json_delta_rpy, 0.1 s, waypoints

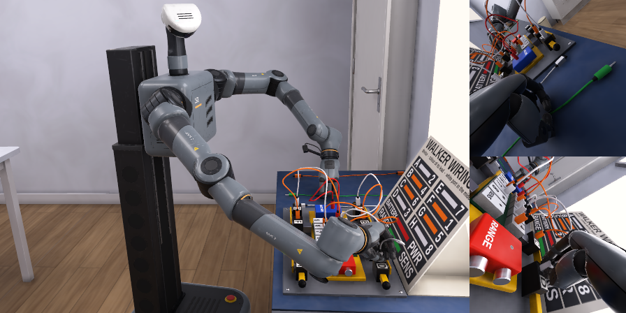R 680 -371 58, 46 28 -84, 16 90 39, 0, tips 14 46 121, 25 64 126, 6 54 124, -13 51 121. L 518 121 -1, 1 -1 -100, -10 100 -1, 0, tips 17 -35 107, 25 -54 109, 6 -44 75, -13 -40 67. Base. Camera 609 -1358 623, -26 92 -30, 97 26 -5

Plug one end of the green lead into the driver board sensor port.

{"right": {"position": {"x": 0.5, "y": -1.7, "z": -11.8}, "rotation": {"roll": -0.3, "pitch": 0.8, "yaw": 0.7}, "thumb": {"thumb_x": 7.8, "thumb_y": 23.9, "thumb_z": -12.6}, "index": {"index_x": -2.3, "index_y": -24.7, "index_z": -9.5}, "middle": {"middle_x": 0.0, "middle_y": -8.4, "middle_z": -4.0}, "ring": {"ring_x": -0.3, "ring_y": 0.4, "ring_z": 0.0}}, "left": {"position": {"x": 1.9, "y": 0.5, "z": -2.0}, "rotation": {"roll": -0.2, "pitch": 0.0, "yaw": 0.8}, "thumb": {"thumb_x": 0.0, "thumb_y": -3.5, "thumb_z": 0.5}, "index": {"index_x": -0.1, "index_y": 6.0, "index_z": -0.5}, "middle": {"middle_x": 0.0, "middle_y": 0.0, "middle_z": 0.1}, "ring": {"ring_x": -0.3, "ring_y": -0.1, "ring_z": -1.3}}}
